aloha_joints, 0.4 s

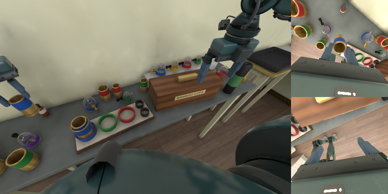R joints -16 113 28 120 -65 88 -140, 348 -339 252, 0 0 -100, -2 -100 0, 110. L joints 99 61 -85 100 -84 101 -113, 453 318 219, 0 1 -100, 45 -89 0, 42. Torso joints 415. Base. Camera 106 -21 492, 65 -18 -74, -26 -96 0
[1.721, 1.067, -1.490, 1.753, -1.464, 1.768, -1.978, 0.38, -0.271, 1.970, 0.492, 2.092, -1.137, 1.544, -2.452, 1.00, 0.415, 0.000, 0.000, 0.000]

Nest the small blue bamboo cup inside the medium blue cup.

[1.726, 0.943, -1.448, 1.950, -1.389, 1.766, -1.647, 0.33, -0.271, 1.970, 0.492, 2.092, -1.138, 1.543, -2.452, 1.00, 0.415, 0.000, 0.000, 0.000]
